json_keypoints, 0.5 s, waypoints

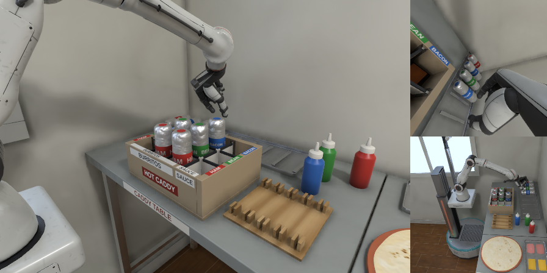R 762 26 1031, 47 -10 -87, 19 98 -1, 32, tips 21 29 177, 21 104 178, 9 61 105, -14 57 94, -31 55 84. Base. Camera 96 -541 1263, 67 64 -36, 69 -73 -1
{"arm": {"points": [705.1, 38.4, 1136.0, 757.2, 0.8, 1031.3, 767.0, 51.8, 1030.8], "thumb": [21.4, 29.2, 176.9], "index": [21.1, 103.5, 178.1], "middle": [9.1, 61.4, 104.9], "ring": [-14.1, 57.2, 93.6], "little": [-30.5, 55.2, 84.5]}, "base": [0.0, 0.0, 0.000]}

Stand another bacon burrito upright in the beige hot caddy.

{"arm": {"points": [814.5, 103.9, 1075.2, 863.7, 78.8, 965.6, 862.9, 130.7, 965.6], "thumb": [20.7, 29.0, 176.5], "index": [20.9, 103.4, 178.1], "middle": [9.0, 61.5, 105.2], "ring": [-14.3, 57.0, 93.8], "little": [-29.8, 55.3, 84.5]}, "base": [-0.1, -0.1, 0.000]}
